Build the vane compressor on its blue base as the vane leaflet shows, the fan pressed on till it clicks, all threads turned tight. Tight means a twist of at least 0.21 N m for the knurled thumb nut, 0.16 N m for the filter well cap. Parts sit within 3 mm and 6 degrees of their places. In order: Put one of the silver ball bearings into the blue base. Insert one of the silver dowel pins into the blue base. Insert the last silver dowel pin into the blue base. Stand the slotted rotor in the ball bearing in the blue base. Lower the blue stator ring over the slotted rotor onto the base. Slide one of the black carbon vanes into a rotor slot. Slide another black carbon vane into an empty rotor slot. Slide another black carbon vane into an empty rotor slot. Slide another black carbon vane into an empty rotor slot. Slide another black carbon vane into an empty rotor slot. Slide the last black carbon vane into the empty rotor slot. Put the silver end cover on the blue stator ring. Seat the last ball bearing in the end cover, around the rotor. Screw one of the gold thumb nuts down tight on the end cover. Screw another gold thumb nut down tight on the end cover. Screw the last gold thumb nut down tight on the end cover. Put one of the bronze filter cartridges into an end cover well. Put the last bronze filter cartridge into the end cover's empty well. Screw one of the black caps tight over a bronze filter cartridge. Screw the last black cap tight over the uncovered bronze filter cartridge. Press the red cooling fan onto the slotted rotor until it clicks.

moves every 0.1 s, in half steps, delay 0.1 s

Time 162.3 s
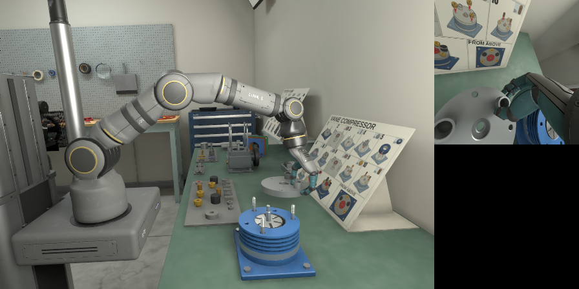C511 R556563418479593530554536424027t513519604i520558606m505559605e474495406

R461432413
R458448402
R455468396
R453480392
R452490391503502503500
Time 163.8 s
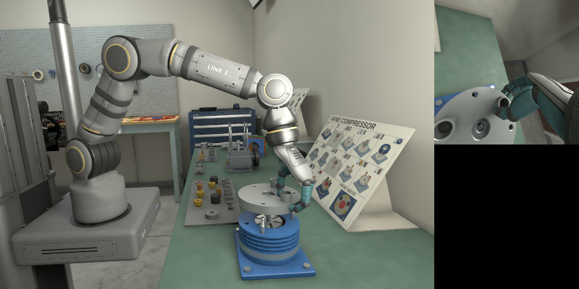C511 R534553370479593531552537423027t512519604i520558606m505559605e454479391

hold
hold
R500494500504500501500
hold
hold
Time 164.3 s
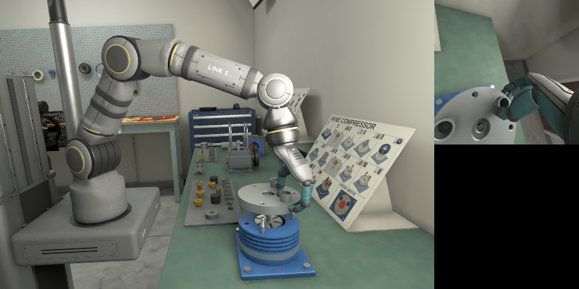C511 R534553370479592532551538423027t512519604i520558606m505559605e454479391

hold
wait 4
R500502500
R497506500503500500500e496500493
R497510500503500497500e496500493
R499510499e496498493
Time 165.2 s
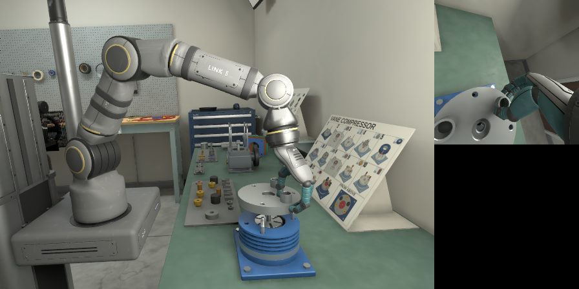C511 R534554370479592532551538423027t512519604i520558606m505559605e455479390

R499510499e498500496
R500510500e501502496
R500512500
R499512499
R499508499
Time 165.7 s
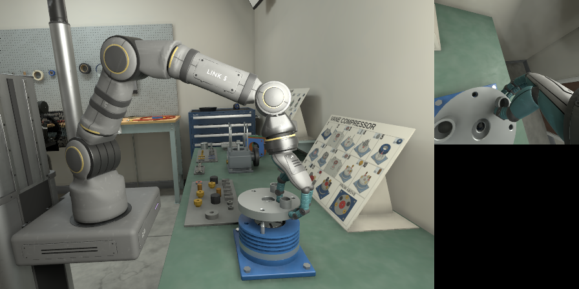C511 R534557370480593532552538423027t512519604i520558606m505559605e454479389

hold
Rt501523493i499486496
hold
hold
R500504500
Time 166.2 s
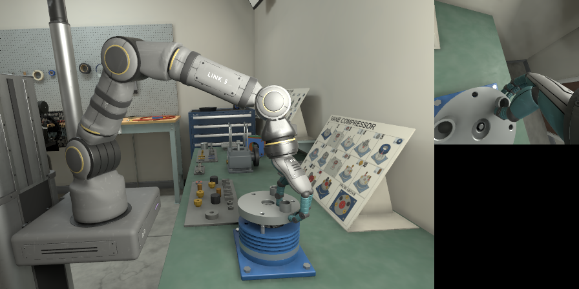C511 R534558370480593532552538423027t512519604i520558606m505559605e455479389

R500514500
R500524500
R500526500
R500522500
R499518499
